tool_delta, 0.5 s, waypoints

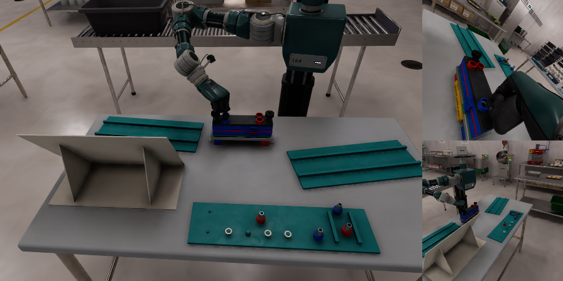R 25 624 867, 21 97 -11, 73 -23 -64, 0, tips 21 44 80, 17 48 124, 6 43 75, -10 40 66, -22 39 60. Base. Camera 751, -2 66 75, 100 4 0

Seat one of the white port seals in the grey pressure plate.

R505497506501500501500t500500500i500501500m500500500r500500499l500499501 B500500500
